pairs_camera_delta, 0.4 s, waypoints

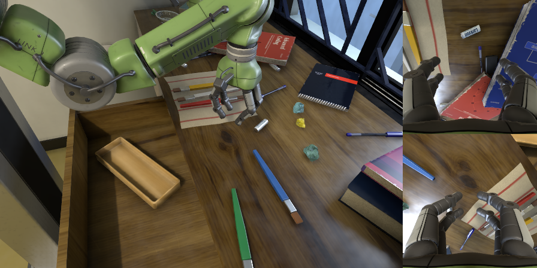R 79 -52 633, 0 72 70, -84 -38 39, 26, tips 18 -21 147, 18 21 146, -18 21 147, -18 -21 147. L -4 -315 860, 0 72 69, -27 -67 70, 110, tips 18 63 147, 18 -63 147, -18 -63 147, -18 63 147. Base. Camera 1256, 0 -72 -69

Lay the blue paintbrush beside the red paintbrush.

R: position x=+41 y=+69 z=-70 rotation rx=-0.2 ry=-19.5 rz=-19.4 index index_x=+0 index_y=+0 index_z=+0 middle middle_x=+0 middle_y=+1 middle_z=+0 ring ring_x=+0 ring_y=+0 ring_z=+0 | L: position x=+0 y=+0 z=+0 rotation rx=+0.1 ry=+0.0 rz=+0.0 grip=+1 thumb thumb_x=+0 thumb_y=+0 thumb_z=+0 index index_x=+0 index_y=+0 index_z=+0 middle middle_x=+0 middle_y=+0 middle_z=+0 ring ring_x=+0 ring_y=+0 ring_z=+0
